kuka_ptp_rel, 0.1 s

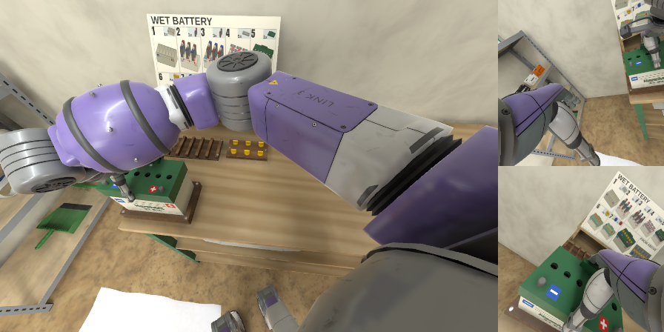R joints 103 -4 -96 87 55 -104 122, 466 100 994, -1 1 -100, 83 -55 -2, 96, tips 14 -13 122, 21 109 121, 4 107 125, -12 107 122. L joints 3 54 49 134 69 -98 14, 330 398 1095, 0 0 -100, -100 0 0, 96, tips 15 12 123, 21 -106 124, 4 -106 125, -13 -107 122. Torso joints 488. Base. Head -27 53. Camera 120 -34 1371, 53 -28 -80, -46 -89 0

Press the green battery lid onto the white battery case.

R: GRIP(91.1)
